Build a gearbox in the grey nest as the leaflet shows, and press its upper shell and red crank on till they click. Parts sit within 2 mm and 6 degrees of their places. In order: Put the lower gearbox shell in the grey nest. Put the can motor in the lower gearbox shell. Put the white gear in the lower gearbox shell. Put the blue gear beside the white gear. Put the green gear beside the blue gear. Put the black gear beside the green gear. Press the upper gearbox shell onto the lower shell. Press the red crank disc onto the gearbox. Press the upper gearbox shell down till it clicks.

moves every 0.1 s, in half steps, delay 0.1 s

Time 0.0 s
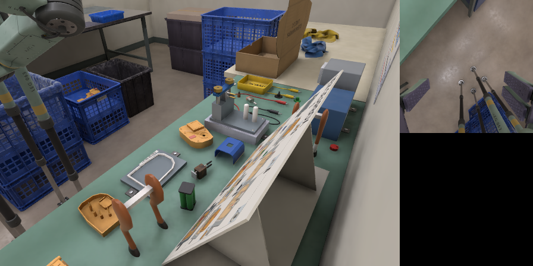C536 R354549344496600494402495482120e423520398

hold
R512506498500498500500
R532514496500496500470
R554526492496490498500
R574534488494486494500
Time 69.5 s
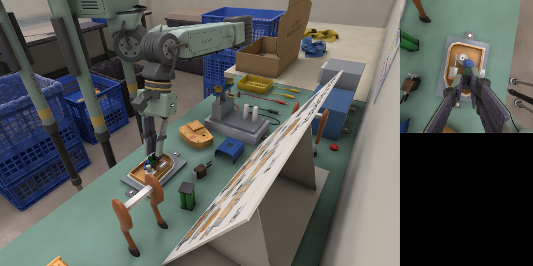C536 R468597372486594469409500542014e531550463

R502456506500516492500
R506466508500528488540
R512476512500534486540
R514484514500532484540
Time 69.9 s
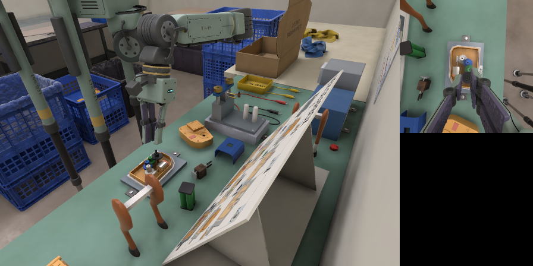C536 R469589374488595471419507558018e530546463

R516486516502532484540
R516488518502534484540
R516492518502534484540
R514494518502534486538
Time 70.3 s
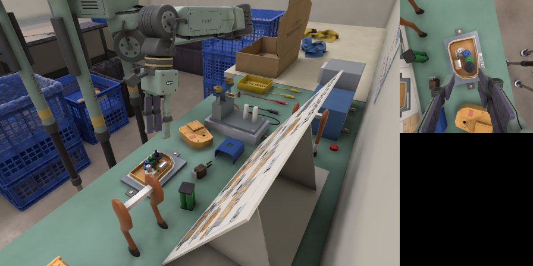C536 R473586378493596475438516577052e530544465

R514494516502534486500
R514494516502534486500e502506506
R514494516502534488500
R514496516504534488500
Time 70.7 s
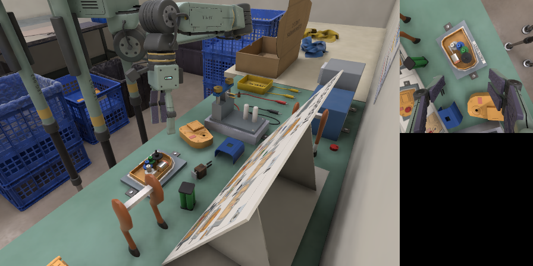C536 R476585382496597477462520590081e530545467

R514498516504534488500
R514496516504534490500
R514496518504536490500
R514496516504536490500
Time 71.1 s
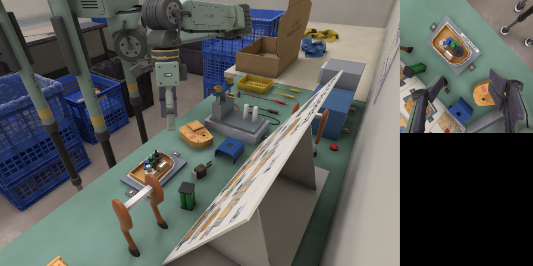C536 R479584386499598481490519598081e530545469

R514496516504536492500
R514496516506536492500
R514498518506536492500
R514498518506536492500
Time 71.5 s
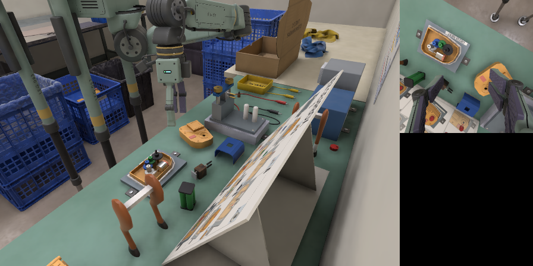C536 R482583389500599485518515597081e530546471

R514496516506536494500e496482516
R516494516506536494500e494472520
R516496518506536496500e496488518
R514496518508536496500e498486518
